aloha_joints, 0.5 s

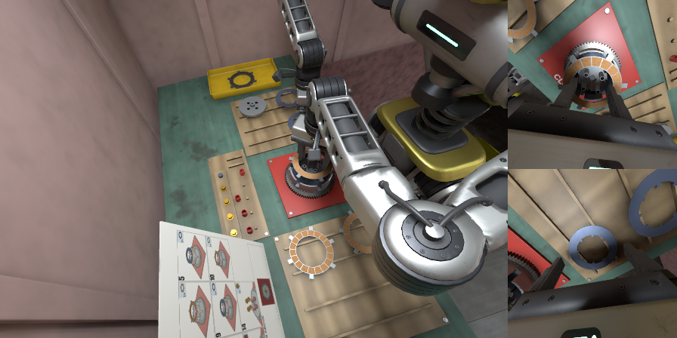R joints 94 57 -126 141 -114 69 -70, 253 -200 45, 0 0 -100, -39 -92 0, 110. L joints 82 17 -96 116 -100 86 -36, 310 3 92, 0 0 -100, 71 -71 0, 53. Torso joints 466. Base. Camera 505 312 599, -7 -54 -84, -96 26 -9
[1.439, 0.292, -1.672, 2.017, -1.745, 1.502, -0.622, 0.49, 1.648, 0.997, -2.193, 2.461, -1.993, 1.201, -1.214, 1.00, 0.466, 0.000, 0.000, 0.000]

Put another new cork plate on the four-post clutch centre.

[1.407, 0.291, -1.705, 2.001, -1.791, 1.474, -0.628, 0.53, 1.647, 0.997, -2.194, 2.460, -1.995, 1.200, -1.213, 1.00, 0.466, 0.000, 0.000, 0.000]
